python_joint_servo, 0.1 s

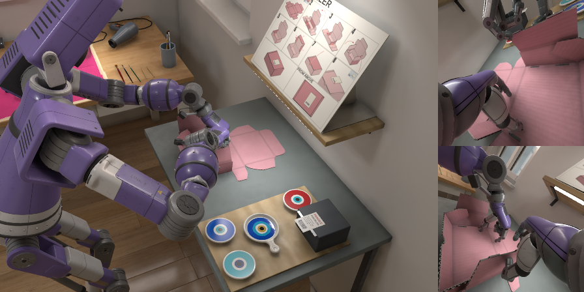R joints 78 46 -74 111 35 -41 35, 525 -49 906, 23 16 -96, 74 61 28, 26, tips 16 18 107, 16 75 108, 6 44 74, -10 40 66. L joints 65 22 -44 76 54 -60 -22, 575 58 817, 1 0 -100, -62 79 -1, 42, tips 14 -4 124, 15 -79 125, 6 -43 74, -10 -40 65. Torso joints 450. Base. Camera 45 -1029 1891, 33 67 -66, 90 -44 0
right.servo_j([1.356, 0.801, -1.285, 1.934, 0.617, -0.724, 0.611])
right.gripper.move(0.026)
right.move_thumb(0.016, 0.018, 0.107)
right.move_index(0.016, 0.075, 0.108)
right.move_middle(0.006, 0.044, 0.074)
right.move_ring(-0.010, 0.040, 0.066)
left.servo_j([1.130, 0.381, -0.773, 1.326, 0.950, -1.053, -0.387])
left.gripper.move(0.042)
left.move_thumb(0.014, -0.004, 0.124)
left.move_index(0.015, -0.079, 0.125)
left.move_middle(0.006, -0.043, 0.074)
left.move_ring(-0.010, -0.040, 0.065)
torso.move(0.450)
base.move(0.000, 0.000, 0.000)

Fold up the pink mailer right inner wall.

right.servo_j([1.431, 0.919, -1.381, 1.912, 0.844, -0.545, 0.330])
right.gripper.move(0.036)
right.move_thumb(0.015, 0.008, 0.111)
right.move_index(0.015, 0.081, 0.112)
left.servo_j([1.117, 0.374, -0.777, 1.298, 0.955, -1.031, -0.410])
left.gripper.move(0.043)
left.move_thumb(0.015, -0.006, 0.125)
left.move_index(0.015, -0.087, 0.126)
